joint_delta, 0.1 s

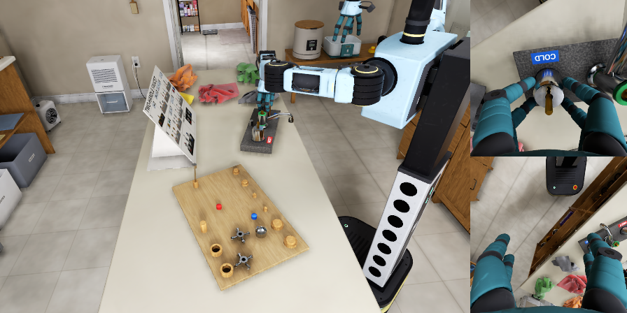R joints -21 133 52 114 -45 92 142, 363 -194 368, 0 0 -100, 0 100 0, 112, tips 19 -66 131, 19 66 131, -19 66 131, -19 -66 131. L joints 85 17 -96 65 88 -81 -17, 562 83 81, 0 0 -100, -41 91 0, 39, tips 19 28 130, 19 -27 131, -19 -27 131, -19 27 131. Torso joints 728. Base. Camera -259 1073 767, 58 -55 -61, -71 -70 -4

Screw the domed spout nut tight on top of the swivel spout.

L511504506507505488502503t500501500i500498500m500498500r500501500 B500500500
